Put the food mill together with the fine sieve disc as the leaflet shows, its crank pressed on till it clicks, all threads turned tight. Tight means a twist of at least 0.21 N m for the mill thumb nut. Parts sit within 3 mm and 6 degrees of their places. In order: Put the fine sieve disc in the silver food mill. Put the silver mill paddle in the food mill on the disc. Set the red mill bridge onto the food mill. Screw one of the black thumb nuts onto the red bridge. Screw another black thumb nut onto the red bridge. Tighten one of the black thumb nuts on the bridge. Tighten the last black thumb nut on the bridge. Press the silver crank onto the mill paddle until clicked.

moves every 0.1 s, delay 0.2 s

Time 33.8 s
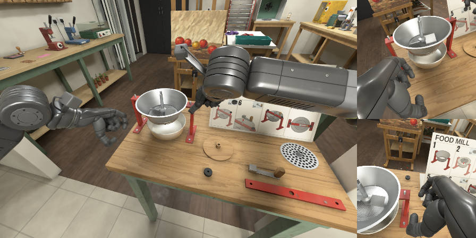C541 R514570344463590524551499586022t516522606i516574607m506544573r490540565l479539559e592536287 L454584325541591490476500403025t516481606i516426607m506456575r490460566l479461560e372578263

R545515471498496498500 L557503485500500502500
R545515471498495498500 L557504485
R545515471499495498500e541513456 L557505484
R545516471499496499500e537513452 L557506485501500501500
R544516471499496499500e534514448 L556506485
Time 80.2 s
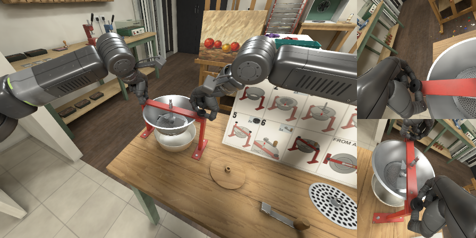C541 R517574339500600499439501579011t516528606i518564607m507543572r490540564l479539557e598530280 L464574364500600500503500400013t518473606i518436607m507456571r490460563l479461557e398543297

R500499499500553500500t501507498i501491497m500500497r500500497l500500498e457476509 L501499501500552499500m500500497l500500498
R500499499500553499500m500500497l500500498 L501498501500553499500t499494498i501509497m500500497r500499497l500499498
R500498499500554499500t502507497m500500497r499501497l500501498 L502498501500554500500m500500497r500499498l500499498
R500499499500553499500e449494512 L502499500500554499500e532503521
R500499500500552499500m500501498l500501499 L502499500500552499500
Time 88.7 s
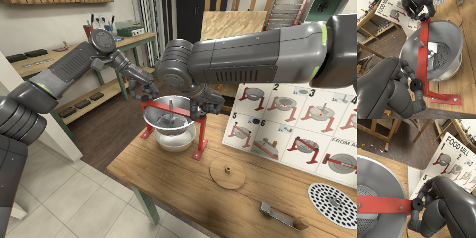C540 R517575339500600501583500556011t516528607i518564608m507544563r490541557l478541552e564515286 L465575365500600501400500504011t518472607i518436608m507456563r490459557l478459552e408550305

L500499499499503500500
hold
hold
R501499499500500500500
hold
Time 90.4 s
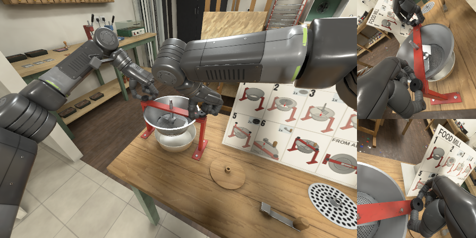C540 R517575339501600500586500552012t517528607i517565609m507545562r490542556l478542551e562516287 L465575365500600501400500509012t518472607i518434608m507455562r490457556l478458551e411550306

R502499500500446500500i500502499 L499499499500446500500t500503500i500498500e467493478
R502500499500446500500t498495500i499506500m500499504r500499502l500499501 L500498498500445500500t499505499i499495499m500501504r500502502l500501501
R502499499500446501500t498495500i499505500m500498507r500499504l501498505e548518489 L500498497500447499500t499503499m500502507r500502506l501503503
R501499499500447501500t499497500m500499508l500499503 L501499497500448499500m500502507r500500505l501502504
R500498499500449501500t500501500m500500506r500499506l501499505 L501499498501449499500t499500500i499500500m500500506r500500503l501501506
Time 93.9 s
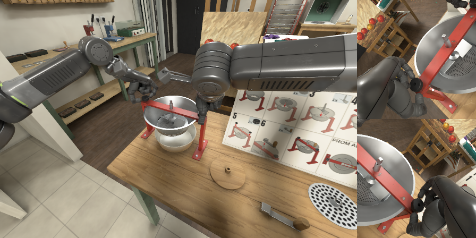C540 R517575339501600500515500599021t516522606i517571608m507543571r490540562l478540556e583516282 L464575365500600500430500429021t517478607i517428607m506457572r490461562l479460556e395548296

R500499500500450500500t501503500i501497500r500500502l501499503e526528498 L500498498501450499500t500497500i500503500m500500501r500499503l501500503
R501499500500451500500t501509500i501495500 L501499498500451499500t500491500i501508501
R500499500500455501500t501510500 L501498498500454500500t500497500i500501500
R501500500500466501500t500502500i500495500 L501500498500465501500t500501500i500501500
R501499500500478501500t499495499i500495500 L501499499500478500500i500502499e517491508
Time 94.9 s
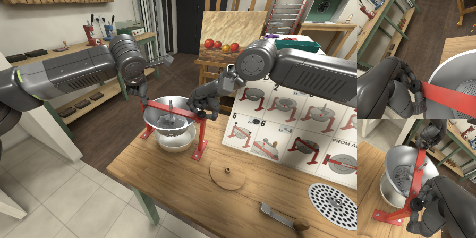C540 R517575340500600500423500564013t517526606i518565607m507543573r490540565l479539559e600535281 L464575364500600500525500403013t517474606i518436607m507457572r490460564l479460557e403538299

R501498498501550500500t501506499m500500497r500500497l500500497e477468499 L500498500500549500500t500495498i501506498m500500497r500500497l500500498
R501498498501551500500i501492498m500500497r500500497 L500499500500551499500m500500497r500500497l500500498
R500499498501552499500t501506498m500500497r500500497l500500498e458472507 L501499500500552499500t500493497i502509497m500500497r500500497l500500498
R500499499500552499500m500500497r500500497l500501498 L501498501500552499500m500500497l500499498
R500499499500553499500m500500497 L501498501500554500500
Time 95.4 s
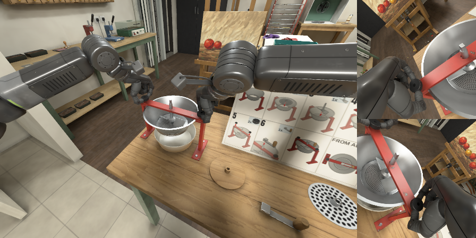C540 R517575339499600500495500600010t517528606i518564607m507543568r491540560l479539554e592520279 L464575365500600500446499416011t518472606i518436607m507457567r491460560l479460554e394545294

R500499499500554500500e446490512 L502499500500555499500m500499498r499499498l500499498
R500499500500554500500m500501498r499501499l500501499 L502499500500553499500
R500499500500550499500 L502499499500549499500
R500499500499537499500 L501499499500537500500i500509496m500499499r500498499l500499499
R500499500499523499500m500501499r500501499l500501499 L501499499500523500500
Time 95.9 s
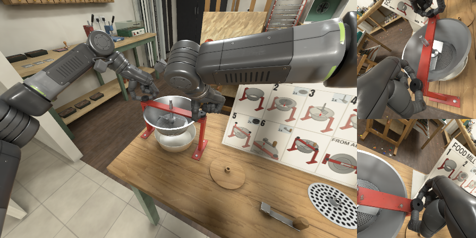C540 R517575339499600500576500565011t516528607i518564608m507544564r490540558l479540552e569513284 L465575365500600500400500492011t518472607i519436608m507456564r490460557l478459551e403550302

R501499500500511500500 L500498499500511501500
R501499500500504500500
Rr500502499
hold
hold
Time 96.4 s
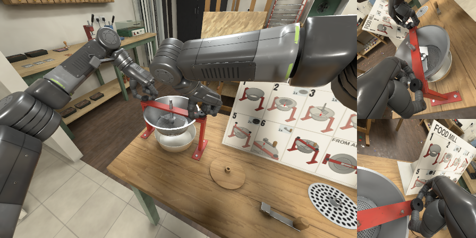C540 R517575339500600501592500540011t516528607i518564608m507545563r490541557l478542551e559515286 L465575365500600501402500522012t519472607i518435608m507455563r490458556l478458550e413550307

R501499499500500500500 L501499499500500500500
hold
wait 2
R501499499500500500500 L501499499500500500500
hold
hold
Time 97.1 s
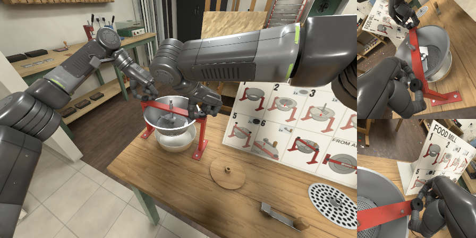C540 R517575338501600501592499540011t516528606i518564608m507545563r490543556l478542551e559515286 L465575365501600501402500522012t519472607i518436608m507455563r490458556l478458550e414550307

hold
R501499499500500500500 Lt498494497r500499500
hold
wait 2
R501499501498494501500t501505498i501494497 L500498500499494501500t499495498i502508497
R501499501498486501500t501502499i501497499 L500498500499485501500t500498499i501503499
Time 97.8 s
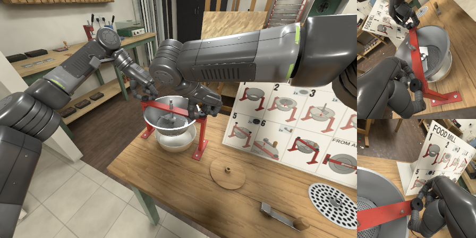C540 R517575338501600502592498540011t517528606i518564608m507545563r490543556l478542551e559515286 L466575365501600501402501522012t518472607i518436608m507455563r490457556l478458550e413550307

R501500501499472501500t500499500i500501500 L499499500500471500500t500501500i500499500
R501500501500459500500i500501500e535498493 L499499500500458500500t500501500
R501500501500449500500t499498500i499501500 L499499499500450500500t500502500i499498500
R502500500500446500500t499497500i500502500e550505489 L500499498500447500500t500503500i499498500e467492478
R502500500500445501500t499494501i500505499m500500501r500500501l500500501 L500498497500446500500t500505500i499495500m500500501r500501501l500500501
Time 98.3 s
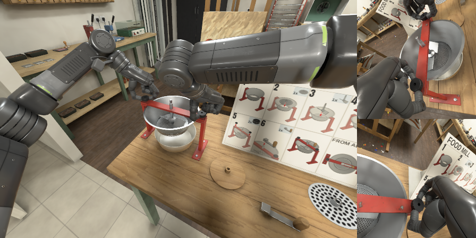C540 R517575339500600500573500569013t517527607i517566608m507545563r490543556l478542551e568514285 L465575365500600500401500486013t517473607i518434608m507455563r490457556l478458550e404551302

R502499499500447501500t499494500i500506499m500499505r500500503l500499504 L500498497501447499500m500501505r500503503l500502503
R501499499500447501500t499497499i499504499m500500506r500499504l500499503e543523491 L501499498501448499500m500502507r500502506l501503504
R500499499500449500500t500501499m500500506r500498506l501498505 L501498498500450499500t499500500m500501507r500500505l500501504
R500499500500449500500t501504499i500496500m499499507r500498507l501498506 L500498498500450500500t500496500i501504500m500500507r500500507l501501506
R500498500500451501500t501509500i501491500 L500498498500451500500t500494500i501505500e522484512
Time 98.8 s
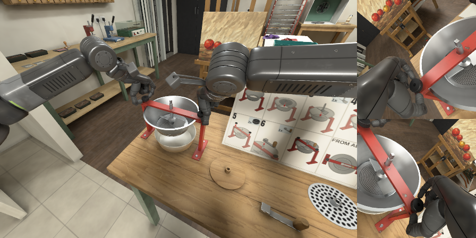C540 R517575339500600499489501599023t516520607i517572607m507544567r490542559l478541554e591521280 L464575365500600500451500413021t518478607i517428608m507456568r490460559l478460553e394546295

R501499500500454501500t501504500i500499500 L501499498500453500500i500506500
R501499500501465501500t500499500i500499500m500500501 L501498498500465500500i500505500
R500500499501478501500t500496500i501495500 L501499499500478500500t500503499
R500499499500495500500t500499499i501496499 L500499499500495500500t500501498i500502498m500500499r500500499
R500498498500510500500t500504499i501494498m500500497r500500497l500501498 L500499499500509501500t501496498i501504497m500500497r500500497l500499498
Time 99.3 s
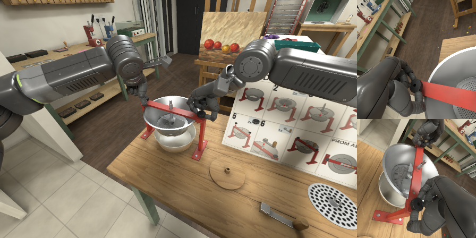C540 R516575340501600499424501565014t517526606i517567608m506543574r490540566l479539560e599535281 L464575364500600501523500403014t517474607i517434608m507456575r490460566l479461559e403540300

R500499497500526500500t500508498i501493497l501500497e499479493 L500499499499526501500t501492498i501506497l501500497e495502498
R501498497500539500500t500504499i500496498m500500497r500500497l501501497 L500498499499539500500i501505498m500500497r500500497l501500497
R501498498500547500500m500500497r500500497l501501497 L500498500500548499500t500492498i501507498m500500497r500500497l501500498
R501499498501550500500t501503499i501495498m500500497r500500497 L500499500501550499500m500500497l500500498
R501499498501550499500i501494497m500500497r500500497l500500498e468470503 L500499500500550500500i501508497m500500497r500500497l500500498e489512494
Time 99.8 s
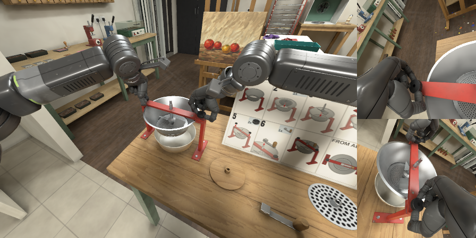C540 R516576340500600499438501579011t516527606i518564607m506543571r490540563l479539557e599530280 L464575364499600499504499400012t518473606i518436607m507456571r490460563l479461556e399542298

R500498499500552499500m500500497r500500497l500500498 L500499500500551500500m500500497l500500498
R500498499500553499500t501506498i501490497m500500497l500500498e453477509 L501499501500552499500m500500497r500500497l500499498
R500498499501554499500m500500497r500501497l500501498 L501499501500553499500
R500498499501554499500m500500497l500501498e449489510 L501499500500553499500t499493497m500500497r499499498l500499498
R500499499500553499500 L501499500500553500500
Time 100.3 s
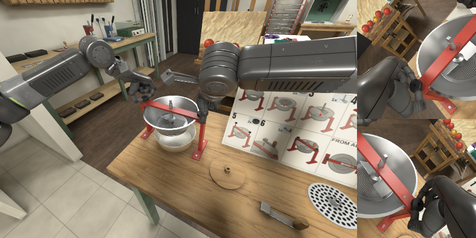C540 R517575339500600499522501598010t517528606i518564607m506543566r490540559l479540553e583516281 L464575365499600500425499434011t518472607i518436608m507456566r491460559l479460553e395548296

R500499499500549499500t501505498i501494497m500501499 L501499500499549500500t499495498i501507498r500499499
R500499500500537499500t500502499i500498499m500500501e466504507 L501499500499538500500t500499499i501503499m500500501r501500500l500500501
R500499500500523500500t500499500i500501500r500500501l500500501 L501499499499522500500t500501500i500500499m500500502r501501501
R501499500500506500500t501498500i500501500 L500499499500505500500t499502500i500499500r500501501
R501500500500491500500t501497500i500501500 L500499499499491500500t499503500i500499500
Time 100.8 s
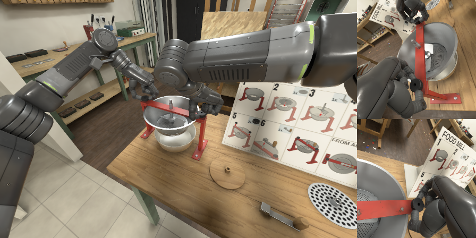C540 R517575339500600500587500549011t516528607i518564608m506544564r491541557l478541551e561514286 L465575365500600501401500512011t519472607i518435608m507456564r490459557l479459552e411550306

R501499499500473500500i500502500 L500499498500473500500t499503500i500499500e473500488
R502498499500459500500t500494500i499507500m500500502r500500501l500499501 L499499498500458501500t499505500i499495499m500500501r500500501l500501501
R502498498500450500500i499506499m500500505r500499502e544499490 L499498497500450500500i499494499m500500505r500500503l500500502
R502498499500447500500t500497499m500500506r500499506l501498503 L500498497500447499500t499502500i499495499m500500506r500501504l501502503
R501499499500447500500t500501500m500500506l501499505 L501499498500447499500t499500500i500499500m500500506l501501505
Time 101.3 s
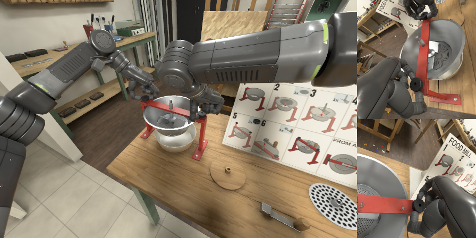C541 R517575339500600500572500569017t516524607i517568608m506543565r491541558l478541552e568513284 L465575365499600500401499486017t518476607i517431608m507456566r491460558l478460553e404550301

R501500500500448501500i500499500m500500505e546518491 L501499498500448499500
R501500500500449501500i500499500r500500502 L501499498500448500500m500500502r500500502
R501499500500449501500r499500502l500500502 L500498498500449500500l500500502e507483502
R501499500500450501500t501503500i501497500l500500502 L500498498500450500500t500496500i500503501m500500501r499499503
R501499501500452501500t501508500i500495500 L501498498500451500500t501491500i501508501
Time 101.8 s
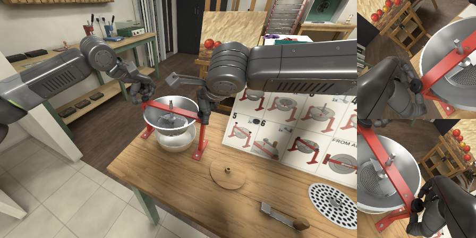C540 R517575339500600500497501600021t516522607i517572608m506543573r491540564l479539558e591519279 L464575365500600500443500418021t517478607i517428607m507456573r491461562l479461558e394545295

R500500500500455500500t501510499i500495500r500500501 L501499498500453500500t500496500i500501500e526486514
R500499500500465500500t500502499i500495500 L501499499500464500500t499503500i500502500
R500499500500478500500t499496499i500498500 L501498499500478500500i500505500
R500499500500495500500t499498499i500497499r500500499l500500499e499501501 L500498500500495500500t501500499i501504499
R500499498500509500500t500503498i501495497m500500497r500500497l500500497e501491496 L499499499500510500500t501494498i501506497m500500497r500499498l500500498
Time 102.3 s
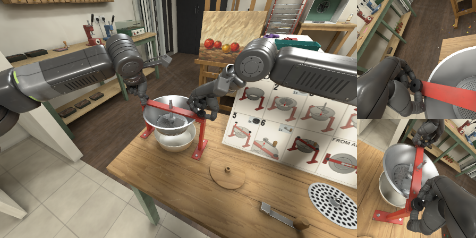C540 R516575339500600500424501565013t518528607i517567608m506543574r490540566l479539560e599534281 L464575364500600500523500403014t516473607i517432608m507456574r490460566l479461560e403538300

R500498497500526500500t500505499l501500497 L500499498500527500500r500500497l501500497
R500499497500539500500t500501500i500498499m500500497r500500497 L500499499500539500500t500495498m500500497r500500497
R500499498500547500500m500500497r500500497l501501498 L500499500500547500500m500500497r500500497l501499497
R500499498500550500500t501501500i500497499m500500497l501501498e475466499 L499499500500549500500t500496498i501505498m500500497r500500497
R500499498500551499500t502503499i501496498m500500497r500500497l500500498 L500499501500551500500t499496498m500500497l500500498
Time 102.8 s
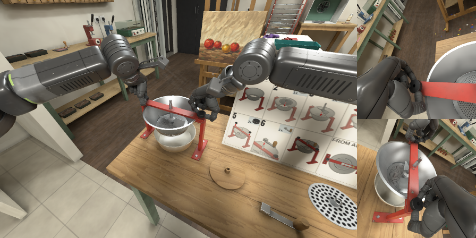C541 R517575340500600499438501579012t516527606i518565607m506543571r490540563l479539557e599529279 L464575364500600500503500400012t517474606i518436607m507456571r490460563l479461557e398540297

R500499498501552499500i501496498m500500497l500500498 L500498501500552500500i501507497m500500497r500499497l500500498
R500499499501552499500t501504498i501495498m500500497r500501497l500500498e454478508 L501499501500552499500m500500497l500500498
R500498499501553499500m500500497l500501498 L501498501500552499500m500500497r500499497l500499498
R500498499500554499500t501506498i501492498r500501498l500501498 L501498501500554499500m500500497l500499498
R500498499500554500500t501506498m500501498r500501498e449496511 L501498501500554499500
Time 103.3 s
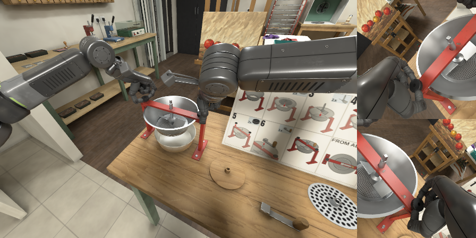C540 R517575339499600500522501598011t517528606i518564606m506543566r490540559l479540553e583515281 L464575365499600500425499434011t519472606i518436607m507456566r490459559l479460554e395548296

R500499499500549500500l500501499 L502499500500549499500i501506497m500499498r500499499l500499499
R500499499500537499500m500501499r500501499 L502498499500537500500
R501499500499523499500r499502499 L501498499500524500500
R501499500499511500500 L501498499500511500500
L501498499499504500500
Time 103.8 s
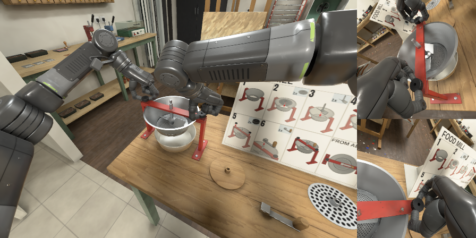C540 R517575339500600500587500549011t516528606i518564608m506544563r490542556l478541551e561513285 L465575365500600501401500511011t519471606i518435607m507455563r490458557l478459551e410550306

Lt497498499i501508497r500499499
hold
L500498499t497499499i501507498
R501499499500500500500 Lt498498498i501507497
hold
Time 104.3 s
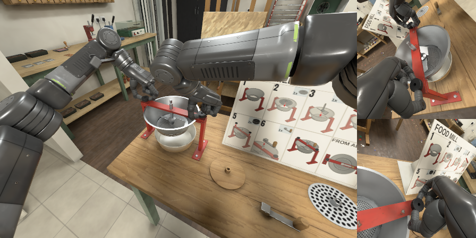C540 R517575339500600500592500540011t516528607i518564608m506545563r489543556l478542551e559514286 L465575365500600500402500521011t518471606i518435607m507455562r490457556l478459551e414550307

hold
hold
R501499499500500500500
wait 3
R501499500499494500500t501504498i501495498 L500499499500494500500t499499499i501505498
R501499501499486500500t500501499i500498499 L500499499500486500500i500502500
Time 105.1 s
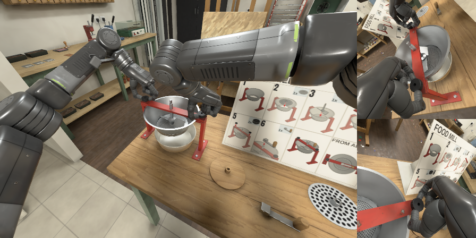C540 R517575339500600501592499540011t517528607i518564608m506545563r489543556l478542551e559514286 L465575365500600500402500522011t517471606i518435607m507455562r490457556l478459551e414550307

R501499501500471500500t500499500i500501500 L499499499500472500500t500501500i500499500
R502500501500459501500t500498500i500501500e536496492 L499500500500458500500t500502500i500499500
R502499500500450501500t500498500i500501500 L499500499500449500500t500502500i500498500
R502499500500446500500t499498500i500502500 L499499498500446500500t500503500i500498500e467492478
R502500499500445500500t498495500i499506500m500499502r500499502l500500501 L500498498500446499500t499504500i499496499m500501502r500501502l500500501
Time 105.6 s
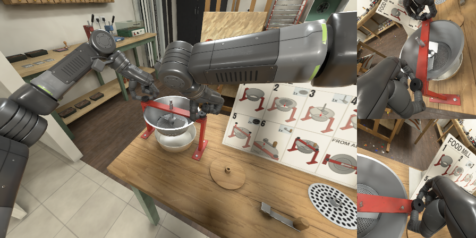C540 R517575339500600500572500569013t517527607i517566608m506545563r489543556l478542551e567513284 L465575365500600500401500486013t517473606i517433608m507455562r490457556l478459551e404551302

R502499499500447500500t498495500m500499506r500498504l501498503e547517490 L501498498500448499500m500501506r500502504
R502499499500448501500r501497505l501497504 L501499498500449500500t500502500i500498500m500500507r500501503l501502505
R500499500500448501500t501500500m500500506r500499506l501497504 L501499498500449500500m500500506r500501506l500501503
R500499500500449501500t501504500i501496500m500500506r500499506l500499506 L501498498501449500500t501497501i500503501m499500507r500501507l501502506
R500499500500451501500t502510500i501495500r500500505 L501499498500451500500t501493500i500505500e522484512
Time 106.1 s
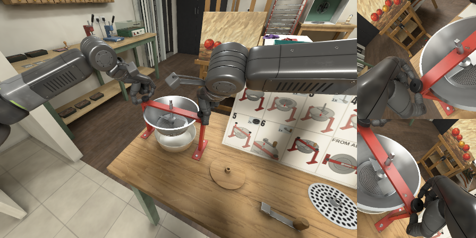C540 R517575339501600499489501599022t516521607i517572608m506543568r490541560l478540554e591519279 L464576365500600500451499413020t516477606i517429607m507456568r490459559l478459553e394546295

R500498500501454501500t501510500i501495500e513538507 L500498498500454500500t500496500i500505500m500500503
R501499500501465501500i500495500 L500498498500464500500t500501500i501505500
R501499500501478501500t499495499i500495500 L501499499500478500500t500503500i500505500
R500500500500494500500t498497498i500497498r500500499l501501499 L501500499500495500500t500500499i500501499
R500500500500509500500t499501498i501495497m500500497r500500497l501501498 L500500499500510500500t501495498i501503498m500500498r500500498l500499499
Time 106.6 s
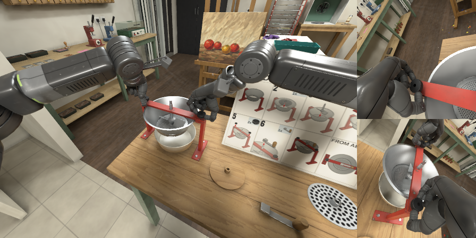C540 R516576340500600500424500565012t518528608i518567608m506543574r490540566l478539560e600536281 L464576365500600500523500403014t516474607i517434608m506457574r490460566l479461559e403540300

R501499498500527499500t500505498i501495497l501500497 L500499499500526500500t501492497i501505497m500500497r500500497l501500497
R501498497500540499500t500501499i500499499m500500497r500500497l501500497 L500498499499539500500t501493498m500500497l501500497
R500498497500548500500t501502499i501496499m500500497r500500497 L499498500500548500500t500492498i501507498m500500497r500500497l501500497
R500498498500550500500t501503499i501495499m500500497r500500497l500500498e478469500 L499498501500551500500m500500497r500500497
R501498498500552500500i501494499m500500497r500500497l500500498 L500498501500552500500i501508498m500500497l500500498e489511494
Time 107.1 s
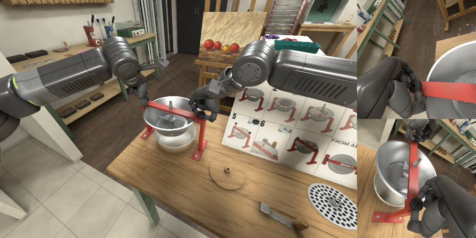C540 R517576340500600500439501579012t517527606i518565607m506543571r490540563l479539557e599532280 L464576365500600500503500400012t518473606i518436607m506456571r490460563l479461557e399542298

R500499498500553500500t501504499i501494498m500500497r500500497l500500498 L500499501500553500500i501508497m500500497r500500497l500500498
R500499499501553500500t500505498i501492497m500500497l500501498 L500499501501553499500m500500497l500500498
R500499499500554500500i501492496m500500497r500501498l500501498 L501499501500554499500
R500499499500554500500r500501498l500501498e448490512 L501499501500554499500m500500497r499499498l500499499
R500499499500553499500m500501498e447490508 L501499501500553499500
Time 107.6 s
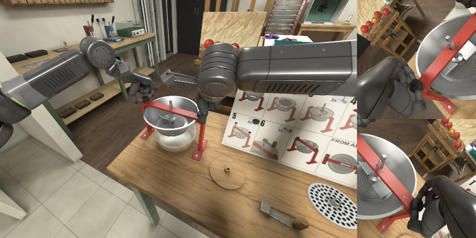C540 R517576339500600500524500597011t517528606i518564608m506544566r490540559l479540554e584518283 L464576365499600500424499435011t519472607i518436608m507456567r491460559l479461553e395548296

R500499499500548499500t501504498i501495498m500501499 L501499500500548499500t498495498i501506498
R500499500500536500500t500501499i500498499m500500501r500500501l500500501 L501499500500536499500t499499499i500502499m500500501r501500501l500501500
R501499500499520501500t500499500i500501500 L501499500500521500500t500501500i500500499m500500502r501501501
R501499500499504501500t501498500 L501499499500505500500t500502500i500499500
R501500500499489500500t501498500i500502500e508496496 L500499499499489500500t500503500i500499500
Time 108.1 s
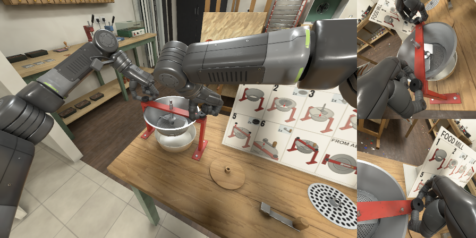C540 R517576339501600500588499548011t516528607i518564608m506544564r491541557l478541552e562516287 L465576365500600501401500512011t519471606i517435608m507456564r490459558l479460552e411550306

R501500500499471500500t501497500i500502500 L499499499500471500500t500503500i500498500e472500488
R501499499500457500500t500494501i499506500m500500502r500500502l500499501 L499499499500457500500t499505500i499494500m500500502r500500502l501500502
R501499498500449501500t500494500m500499505r500498503l501498503 L499497498500450500500t498503500m500500505
R502499499500447501500t500498499m500500506r500498503e550508490 L501497497500447499500m500500506r499499504l500500504
R502499500499447501500t500501499m500500506r500500502l501499503 L501498497500447499500m500500505r499499504
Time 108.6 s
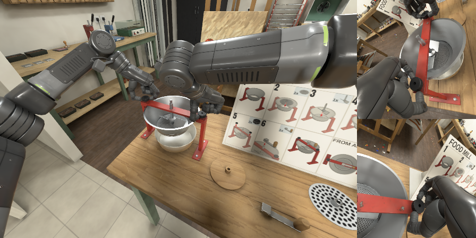C541 R517575339501600500571500571018t517523607i517568608m506544565r491541559l478540553e568514284 L465576365499600500401499484017t519476606i517431608m507456566r491460559l479461553e403550301

R501499500500448501500m500500504r500500502e545519491 L501499498500448500500i500501500m500500503
R500499500500449501500m500500503r500500502l500500502 L500499499500449500500m500500502r500500502l500500502
R500499500500450501500t500501500r500500502l500500502 L500498498501449500500r500500502
R501500500500451501500t501504500i501496500r499501503l500501503e526529498 L500499498501450499500t500496500i500504500r500500502l500500502e515485508
R501500500500452501500t501509500i501495500 L501498498500451500500t501491500i501505500
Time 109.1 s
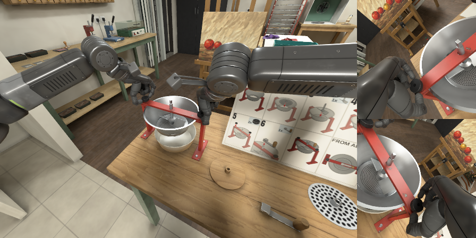C540 R517575340501600500486500599021t516522606i517571608m506543573r491539563l479538557e592521280 L464576365499600500453499412020t517478606i517428608m506457573r490459564l478461557e394545295

R500499500500455501500t501510500i501495500 L501498498500455500500t501493500i501505500
R500499500500466501500t500502500i500495500 L501498498500466500500t500503500i501505500
R500499500500480500500t499496499i500499499 L501498500500479500500i500503500
R500499500500497500500t499499498i500496498m500500499r500500499l500500499 L500499500499496500500t500500498i500503498r500500499
R500499499500511500500t500504498i501494497m500500497r500500497l500500497e500491497 L500499499500511500500t501494498i501504497m500500497r500500497l501499498
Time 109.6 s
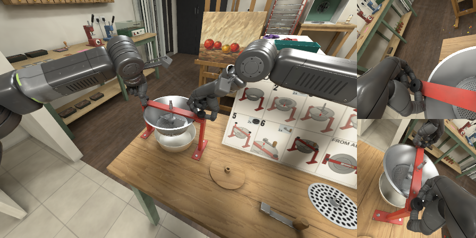C540 R516575340500600500421500561012t518528607i517567609m506543574r490540566l479539560e600535281 L464575364500600501528501404013t517474607i518434608m506457574r490459566l478461559e403539300

R501499497500527500500t500502499i501496498l501500497 L500499498500528500500t500495499i500502499
R501498497500540499500t500503500i500497499m500500497r500500497 L500498499500540500500m500500497r500500497l501499497e477507487
R500499497500547500500i501496499m500500497r500500497l501501498 L499499500500547500500t500497499i500502499m500500497r500500497
R500499498501550500500t501503499i501495498m500500497l500500498e475467500 L500499501500550500500t500497498i501503498m500500497l500500498
R500499498501551500500t502504498i501494498m500500497r500500497l500500498 L500499501500551500500t500496498i501504498m500500497r500500497l500500498
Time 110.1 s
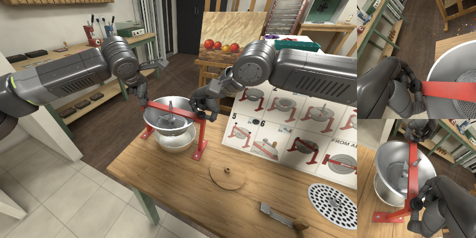C540 R517576340500600499440501580012t516527606i518565607m506543571r490540563l479539557e599530280 L464576364500600500502500400012t517473606i518436607m507457571r490459563l479460557e398541297

R499499499500552499500i501493497m500500497r500501497l500500498 L501498501500552499500t499496498i501505498m500500497l500500498
R499499499500553499500t502505498i501492497m500500497l500501498e453479510 L501498501500553499500m500500497r500499497l500499498
R499498499500554499500t501506498m500500497r500501498l500501498 L501498501500553499500t499493498i501508498m500500497l500499498
R499499500500555499500r500501498l500501498e446489511 L502498501500554499500r500499498l500499498
R499499500500553499500t502506497m500501498l500501498 L502499501500553499500i501509497m500499498r500499498l500499498
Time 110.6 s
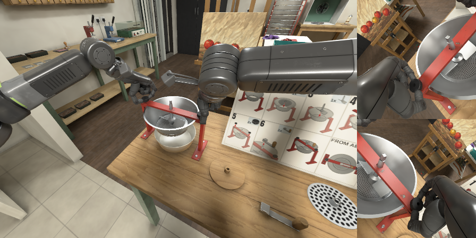C540 R517576340500600499514501599011t516528606i518564607m506543566r490541559l478540554e583517282 L464576365499600500430499428011t518472606i518436607m507456566r490459559l479460554e395548296

R499499500501549499500r500501499 L502499500500549499500
R500499501500536499500 L501499500500536500500
R500499501500522499500 L501499500500522500500
R501499501500510500500r500501499 L501499500500510500500
R501499501500504500500 L500499500
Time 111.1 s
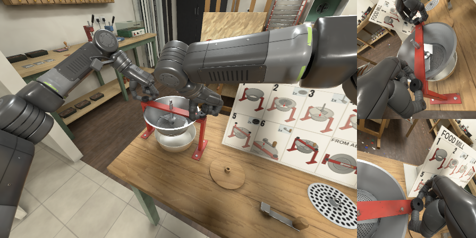C540 R517576339500600500588500548011t516528606i518564608m506544563r490542557l478542551e561515286 L465576365500600501401500513011t519471606i518436608m507455563r490458556l478458551e411550306

Re497498499
L500499500
hold
R501499499 L501499499500500500500
hold
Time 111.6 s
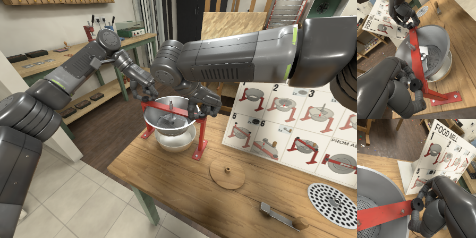C540 R517576339500600500592500540011t516528606i518564608m506544563r490543556l478542551e559515287 L465576366501600501402500522011t519471607i518436608m507455563r490458556l478458551e413550307

R501499500
hold
hold
R501499501500494500500t502503499i501496499 L500499500499494501500t499496498i501505498
R501499502500486500500t500501500i500499500 L500499501499486501500t500499500i500501500
R502499502500472500500t500499500i500501500 L499499500499471501500t500501500i500499500
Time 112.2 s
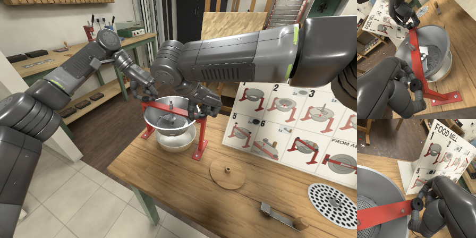C540 R517576339500600500592500540011t516528606i518564608m506544563r490543556l478542551e559515287 L466576365501600501402501522011t519471607i518436608m507455563r490458556l478458551e413550307

R502500502500459500500t500498499i500501499e535496492 L499500500500458500500t500502500i500499500
R502500501499450500500t500498499i500501499 L499500499500449500500t500503500i500498500
R502499500499447500500t500498500i500502500 L499499498500446499500t500503500e466493478
R503499499500446500500t499495500i499505500m500499504r500498502l500499501e550513490 L500499497500446499500t499505500i499495499m500501504r500501502l500501501
R502499499500446501500t499495500m500499507r500498506l500500503 L500498497500447499500m500501507r500502506l501502505
